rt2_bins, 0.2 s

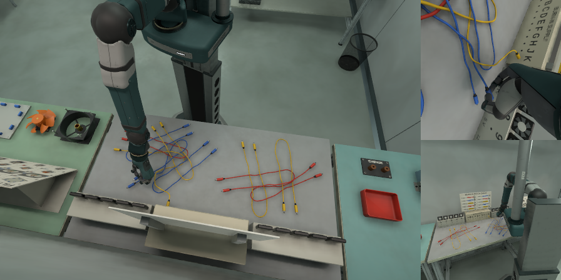R 610 128 57, 47 -47 -75, 27 88 -39, 2, tips 18 33 107, 19 55 108, 7 45 63. Base. Camera 683 533 943, -38 -22 -90, -48 88 -1

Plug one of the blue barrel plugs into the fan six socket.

0 129 151 133 105 146 173 255 129 131 127 128 126 126 128 128 128 128 128 128
